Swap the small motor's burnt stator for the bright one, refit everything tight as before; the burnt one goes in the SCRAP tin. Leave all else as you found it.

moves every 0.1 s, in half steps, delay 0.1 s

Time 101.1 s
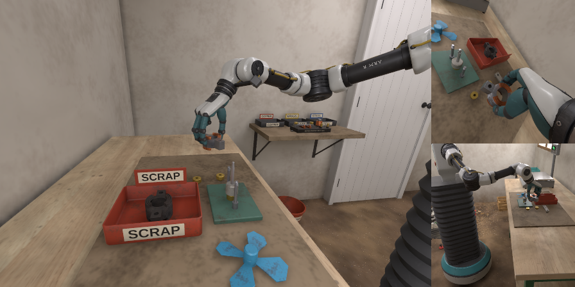C518 R499540388500600500419500441049t515513624i524578626m506577626r490542556l478541551e592503432

R535450409500538500500
R536458405500538500500
R534466403498538500500
R534474403498536500500
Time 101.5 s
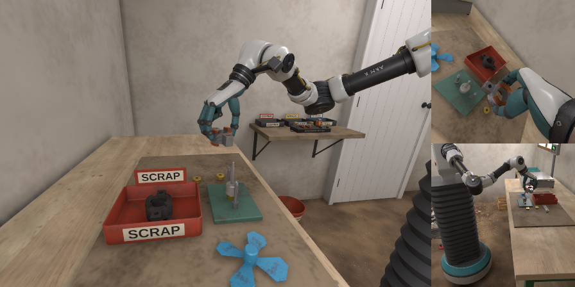C518 R506532370500600500407500464049t515513625i524578626m506577626r490543556l478541551e590519418

R533488413500534500500
R527506430500528498500
R519520455500518498500
R512522482
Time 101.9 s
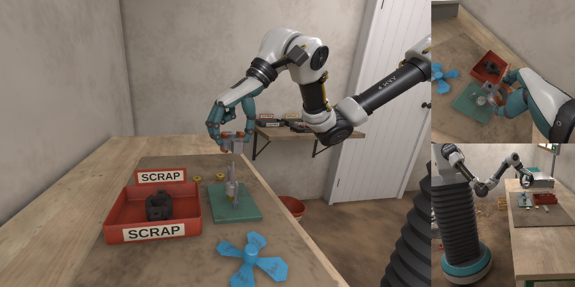C518 R511533355500600499401500483049t515513625i524578626m506577626r490543556l478541551e590534392

R504516499502502500500
hold
hold
hold
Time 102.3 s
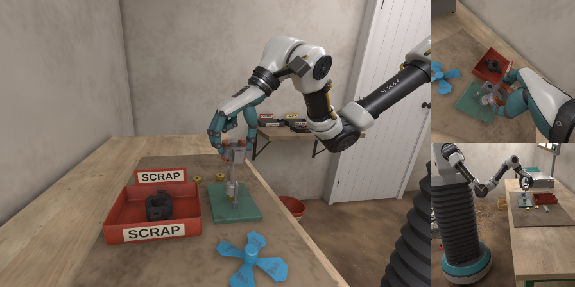C518 R511536356500600500401500484049t515513625i524578626m506577626r490543556l478541551e592536391

hold
hold
R502512498500498500500
R502532500500496498500
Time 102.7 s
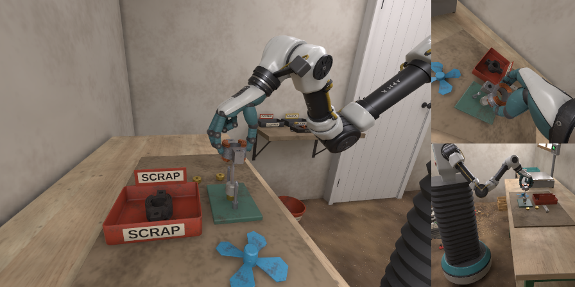C518 R511537355500600500401500484049t515513625i524578626m506577626r490543556l478541551e592536391

R504548501
R502544498
R503536496
R502522498
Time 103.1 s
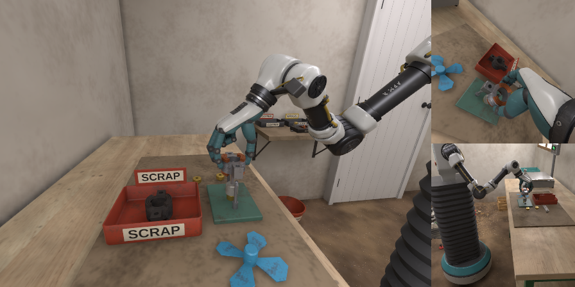C518 R511547355501600500402501483049t515513625i524578626m506577626r490543556l478541551e596539392

R504510499
hold
hold
hold
R502506498
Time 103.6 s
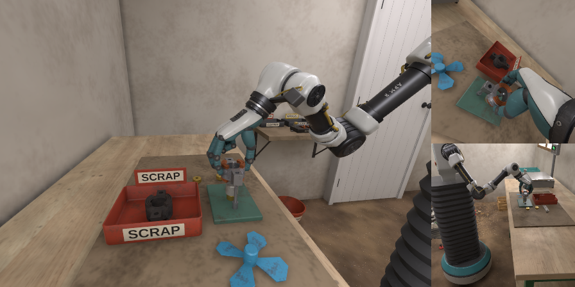C518 R511549355501600500402501483049t515513625i524578626m506577626r490543556l478541551e597540392

R502520498
R504528499
R504528501
R502528500
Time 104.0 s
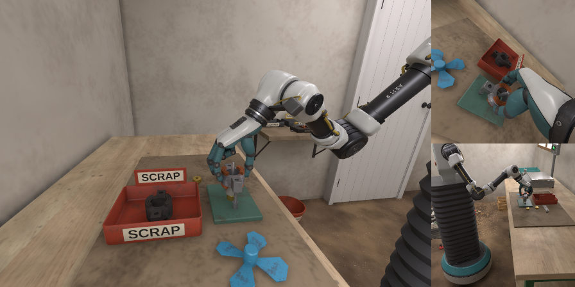C518 R511555355501600500402501483049t515513625i524578626m506577626r490543556l478541551e600541392

R502528498
R502522498
R504516499
R502506500
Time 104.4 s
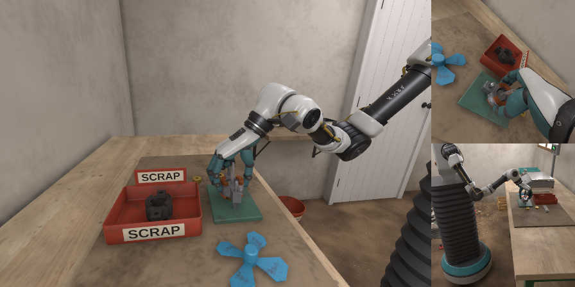C518 R511561355501600500402501483049t515513625i524578626m506577626r490543556l478541551e602543391

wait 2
R502500498t502521497i499490499m500489497
Rt501507499i499497499m500496499
R502498498t500499500i500501500m500501500
R502488498t500497500i500503500m500503500
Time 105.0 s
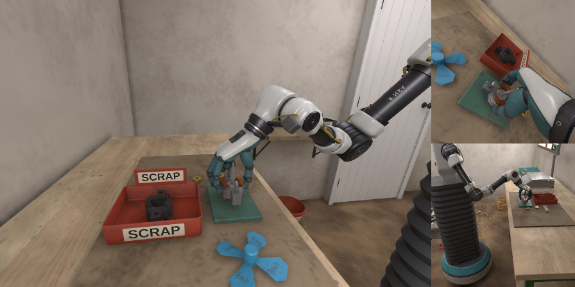C518 R511562355501600500402501483051t515512624i524578625m506578626r490543556l478541551e602543391

R502458498t500496500i500505500m500505500
R502424498t500491500i500511500m500512500r500498504l500500503
R502400498t500494500i500508500m500509500r500499503l500499503
R502398500502500502500t500498500r500498506l501498506
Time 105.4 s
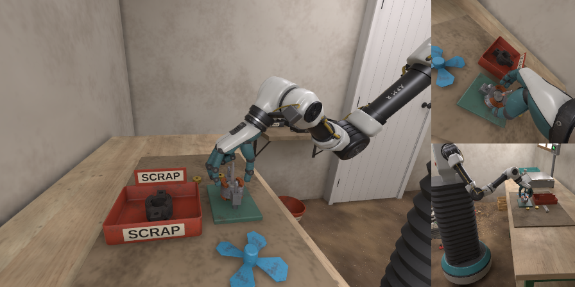C518 R511552355501600500402501483067t515505625i524587626m506587626r490542558l478541553e597540392

R488422512501500506500i499500500r500499504
R469460525501500514500r500500504l500500503
R445498545502500523500r500500502l500500502
R428524558501500529500r500500502
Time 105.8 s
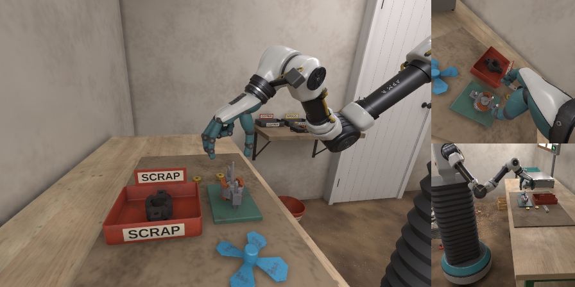C518 R506540359494600501402494483069t515504625i524589626m507589626r490541563l478540558e593535397

R421540565500500533500r500500502
R418546566502500535500m500499500r500500502l501500501
R421548565502500535500r500499501
R421550563502500535500r500499501
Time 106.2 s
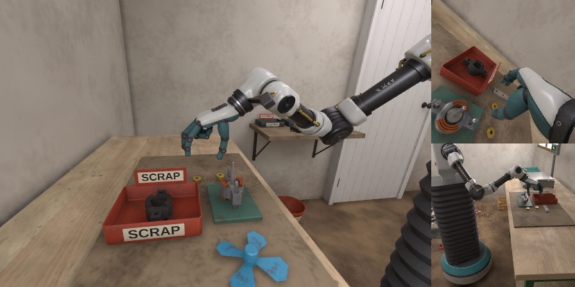C518 R489548371473596501405474482069t515505625i523589626m506589626r490541566l479539559e596533405

R433542553502500531500
R450532541501500525500
R474514522501500514500
hold
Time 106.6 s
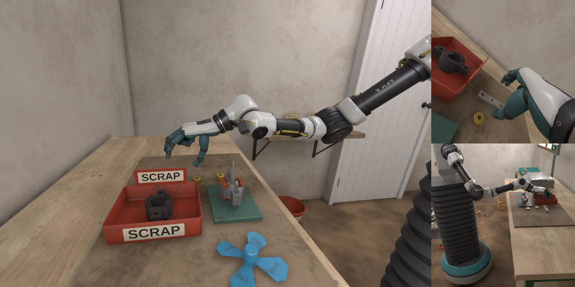C518 R476556381456590502412457482069t515505625i523589626m506589626r490540566l479539560e596533405

hold
hold
R502498498
R496500499499500494500t500511500i500489500m500488500
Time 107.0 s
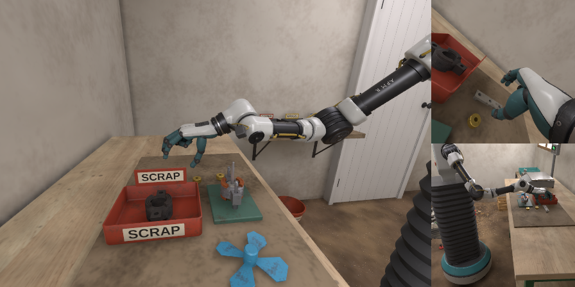C518 R475556382455589502412456482069t515505625i523589626m506589626r490540566l479539560e596534405

R488504500499500482500
R484506501499498471500t500511500i500489500m500488500
R484510499498498467500t500509500
R488514500498498467500t500502500i500495500m500496500
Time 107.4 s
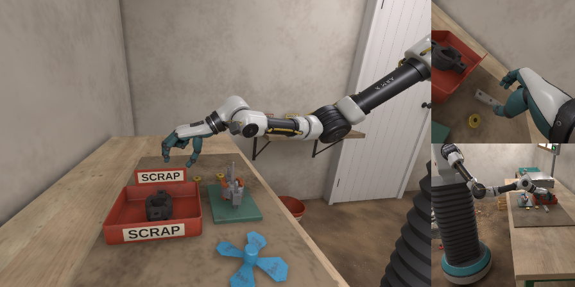C518 R473558382468595501407468482044t515516625i523576626m506575626r490540566l479539560e588530399

R490516498498498467500t500503500
R494516501498498467500t500502499i500497499m500497499
R496516499498500465500t501511498i500494499m500494498r500500498l500500498
R498520498499500473500t500501500i501500500m500500499r499500500l500499500
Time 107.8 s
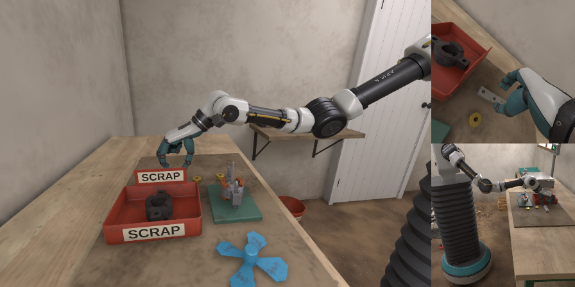C518 R471562382490600500402491481035t515521624i523572625m506571625r490540566l479539559e578521389

R501526496501500486500i500502501m500502501r500500501l500500501
R504524501m500503501r500500501l500500501
R504512501i500501500
hold
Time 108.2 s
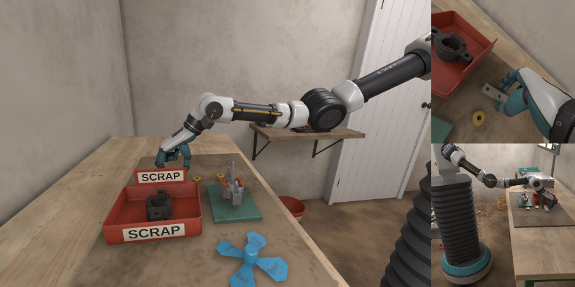C518 R471568382500600500402500481036t515521624i524573626m506572625r490540566l479539560e575518385

hold
R504494499
hold
hold
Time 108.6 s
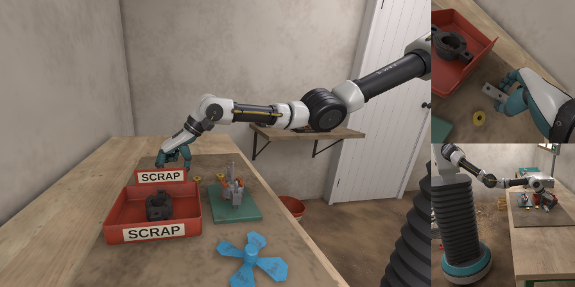C518 R471568382500600500402500481036t515521624i524572625m506572625r490540566l479539560e575518385

Rt500507500i500494500m500494500
R504498501t500513500i500488500m500488500
Rt500509500i500490500m500491500
R504496499t500504499i499499499m500499499r500500499l500500499
Rt501511496i499499498m499498497r500500497l500500497
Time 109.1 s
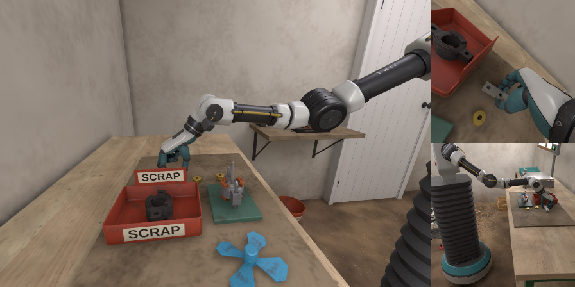C518 R471568382500600500402500481021t515528625i524564626m507564626r490540566l479539560e575518385

R504494499t502519493i499495497m499494496l501500497
R504484499t502516495i499492498r500500497
R506468499t501516495i499490497m500491497r500500497l501501498
R513436494499500504500t501515495r500500497l501501498
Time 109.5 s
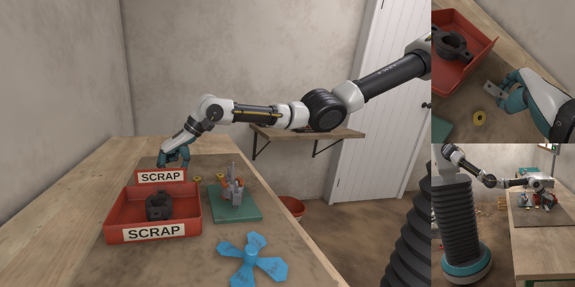C518 R471567382500600500402500481019t516531623i524566625m506565624r490540563l479539557e575519386

R525408486499500508500r500500497l500500498
R544400474498502510500r500500497l500500498
R560408462499502508500
R574420453499502508500t501516495i499491498r500501498l500501498
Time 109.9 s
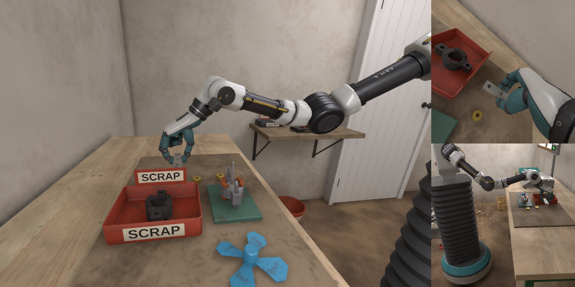C518 R477551378495600499402495482019t515531624i524565625m506565624r490540559l479540554e581524395

R583430446499500508500
R588444441499500508500
R591454440497502507500r500501499l500501499
R595466436497502507500
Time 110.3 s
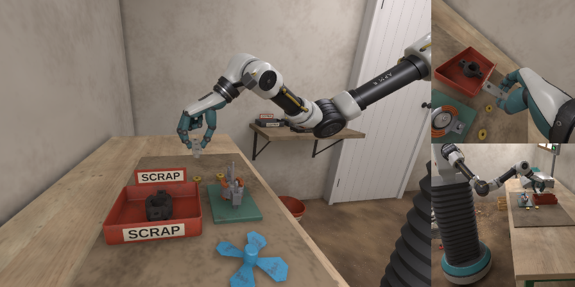C518 R493538368488599499402488482019t515531624i524565625m506565624r490541558l478541552e589529402

R595478436497502506500
R579498446499500506500r499501499
R559518458499500504500
R531532477500500502500
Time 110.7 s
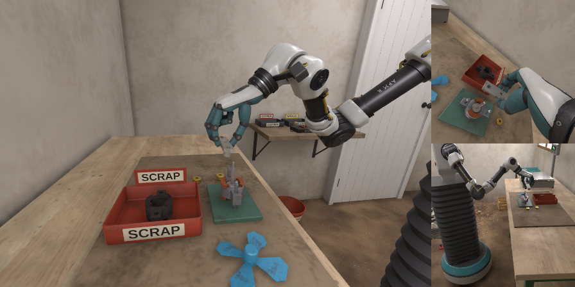C518 R510535357483599497403483484019t515531624i524565625m506565624r490542557l478542551e598538398

R512534490
R502522498
R502510500
hold
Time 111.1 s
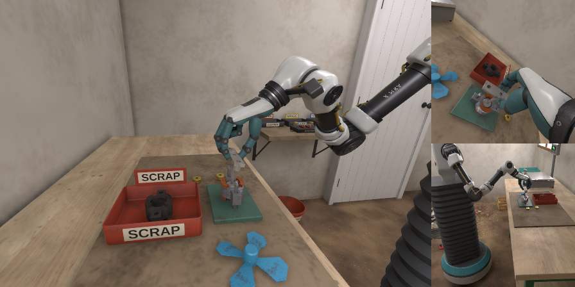C518 R512541355483598497403482484019t515531624i524565625m506565624r490542556l478542551e601541398

hold
hold
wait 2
R501498496
hold
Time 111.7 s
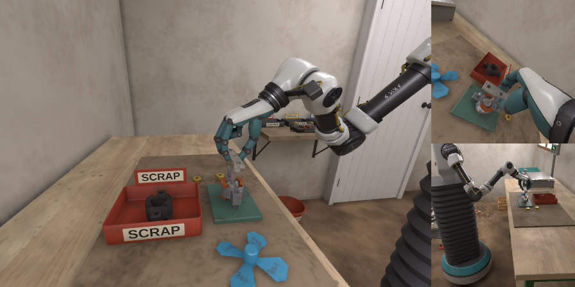C518 R512542355483598497403483484019t515531624i524565625m506565624r490542556l478542551e602541397

hold
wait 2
R502498500
R504502501500500502500
R504506501
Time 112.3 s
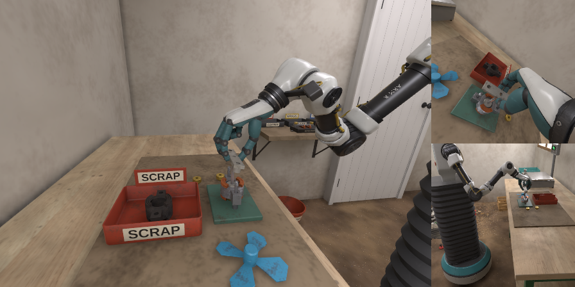C518 R512542355483598497403482484019t515531624i524565625m506565624r490542556l478542551e602541398

R504508499
R503508496
R503508496
R504508499t500516495r500501499
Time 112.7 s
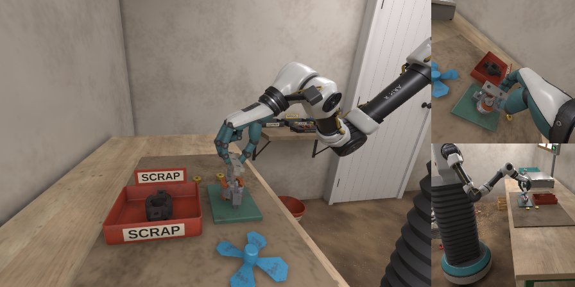C518 R512544355482598497403482484019t515531624i524565625m506565624r490542556l478542551e603542398

R504508501
R504508501
R500506498501500496500
R498502498501500486500
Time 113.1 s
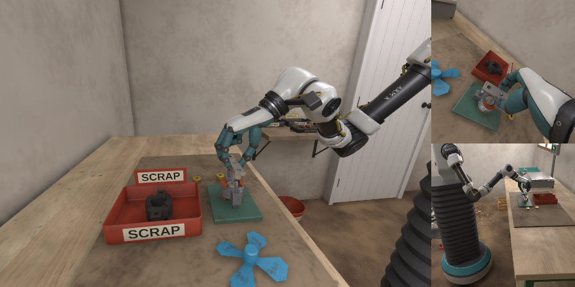C518 R513547356482598497403482484019t514531624i524564625m506565625r490543556l478542551e604542398

R495498495502500478500
R494496497504500476500
R494498497504500480500
R498502498
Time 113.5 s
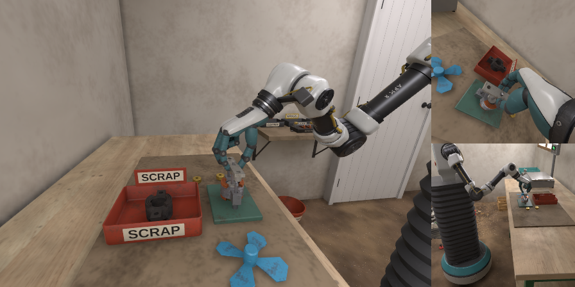C518 R512547355496600499401496484019t514531624i524564625m506565625r490543556l478542551e598540393

R502508498501500496500
R504510499
R504508499
R502508498
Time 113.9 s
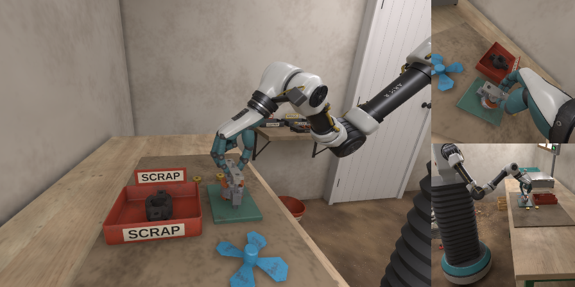C518 R512549355499600499401499484019t514531624i524564625m506565625r490543556l478542551e598540392

R502508498
R502510498
R502508498
R502510498t503516495
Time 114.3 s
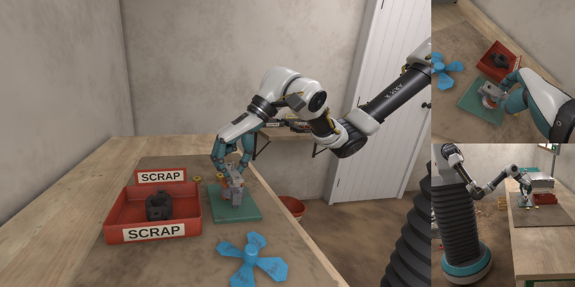C518 R512552355499600500401499484019t514531624i524564625m506565625r490543556l478542551e599541392

R502512498
R502512498
R502508498
R502506498
